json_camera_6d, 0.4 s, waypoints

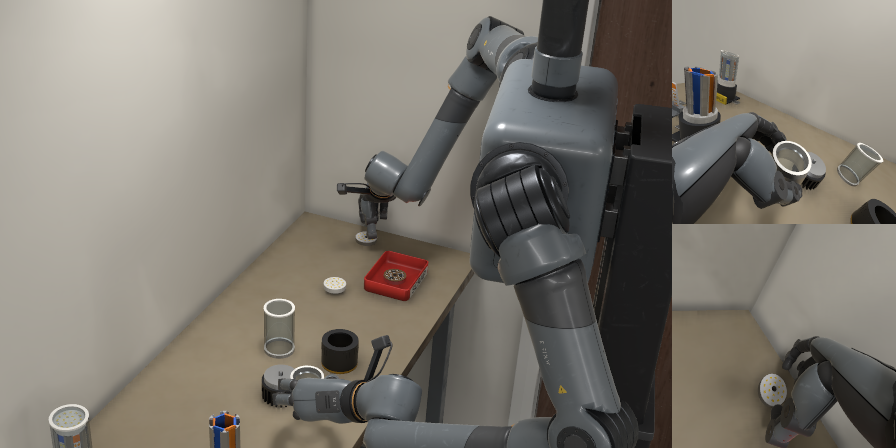R 73 11 2320, -3 87 49, -4 -49 87, 33, tips 17 12 110, 27 80 112, 6 44 75, -13 40 67. L -48 272 1738, -17 8 98, 98 -7 17, 49, tips 17 -13 124, 26 -79 124, 6 -78 125, -14 -42 57. Camera 1198, 3 -87 -50
{"right": {"position": [0.073, 0.011, 2.320], "rotation": [-0.999, -0.010, -0.051, -0.040, -0.491, 0.870], "gripper": 0.033, "thumb": [0.017, 0.012, 0.110], "index": [0.027, 0.080, 0.112], "middle": [0.006, 0.044, 0.075], "ring": [-0.013, 0.040, 0.067]}, "left": {"position": [-0.048, 0.272, 1.738], "rotation": [-0.081, -0.994, 0.067, 0.983, -0.069, 0.172], "gripper": 0.049, "thumb": [0.017, -0.013, 0.124], "index": [0.026, -0.079, 0.124], "middle": [0.006, -0.078, 0.125], "ring": [-0.014, -0.042, 0.057]}}

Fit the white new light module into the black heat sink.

{"right": {"position": [0.073, 0.031, 2.337], "rotation": [-0.999, -0.010, -0.051, -0.040, -0.492, 0.870], "gripper": 0.038, "thumb": [0.017, 0.010, 0.114], "index": [0.027, 0.083, 0.116], "middle": [0.006, 0.044, 0.075], "ring": [-0.013, 0.041, 0.066]}, "left": {"position": [-0.048, 0.272, 1.739], "rotation": [-0.082, -0.994, 0.067, 0.983, -0.069, 0.172], "gripper": 0.034, "thumb": [0.019, -0.036, 0.119], "index": [0.025, -0.066, 0.123], "middle": [0.006, -0.067, 0.121], "ring": [-0.013, -0.042, 0.057]}}
